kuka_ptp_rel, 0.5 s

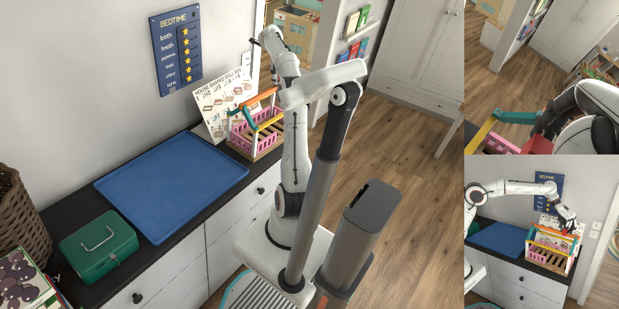R joints 43 24 69 -52 75 39, 516 -539 320, 2 -1 -100, -7 -100 1, 27, tips 21 43 177, 34 90 178, 9 91 178, -15 61 80, -31 60 72. Torso joints 571. Base. Camera -237 675 1086, 49 -57 -67, -75 -66 2

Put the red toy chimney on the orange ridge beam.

GRIP(43.0)
SET_thumb({thumb_x 0.4, thumb_y -10.2, thumb_z 0.4})
SET_index({index_x 0.2, index_y 8.5, index_z 0.3})
SET_middle({middle_x 0.2, middle_y 8.2, middle_z 0.4})
SET_ring({ring_x 1.3, ring_y -5.4, ring_z 5.2})
SET_little({little_x -0.6, little_y -2.0, little_z 4.0})
